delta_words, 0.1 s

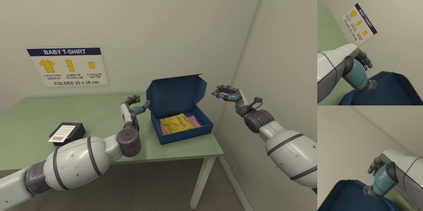R 331 374 677, -79 0 61, 61 -3 79, 45, tips 21 25 153, 30 90 154, 6 91 154. L -84 383 590, 55 1 84, 84 0 -55, 45, tips 22 -26 153, 30 -90 154, 6 -91 154. Base. Head -5 35. Camera 1380, 0 57 82, 100 0 0

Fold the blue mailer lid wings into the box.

R left 14 away 18 tipnear 1 tipleft 1 open 1t500500500i500500500m500500500 L right 4 up 3 away 9 tipaway 0 close 1t500500500i500500500m500500500 B500500500
